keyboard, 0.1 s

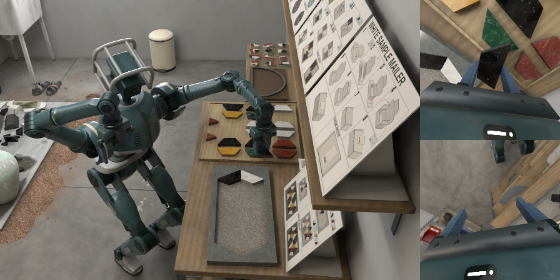R -355 970 1188, 0 100 0, 68 0 74, 110. L 200 1204 1474, -1 100 1, 91 0 41, 48. Base. Camera 2130, -2 61 79, 100 3 0

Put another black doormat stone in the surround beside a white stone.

L> x10 B -1 1 -2.8
